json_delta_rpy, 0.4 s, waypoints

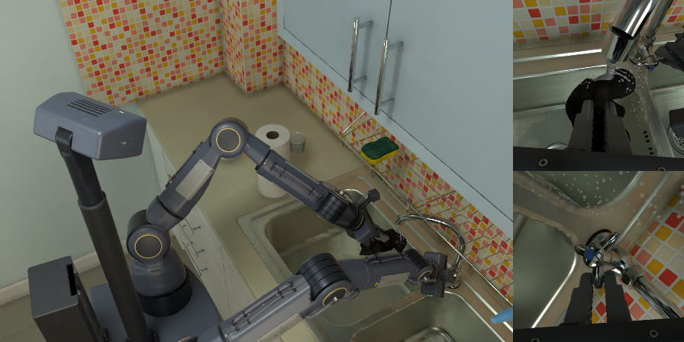R 803 -116 62, 68 10 -73, 48 70 54, 12. L 673 31 151, 70 -10 -71, -15 -99 0, 10. Base. Camera 33 -793 1339, 24 69 -68, 93 -36 -4

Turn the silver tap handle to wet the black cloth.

{"right": {"position": {"x": 0.8, "y": 2.2, "z": 0.0}, "rotation": {"roll": 0.2, "pitch": -0.1, "yaw": 0.4}, "grip": 0.00}, "left": {"position": {"x": 3.7, "y": -1.4, "z": 0.0}, "rotation": {"roll": -0.1, "pitch": 0.0, "yaw": -0.2}, "grip": 0.05}, "base": {"forward": 0.0, "left": -0.2, "turn_left": 0.0}}
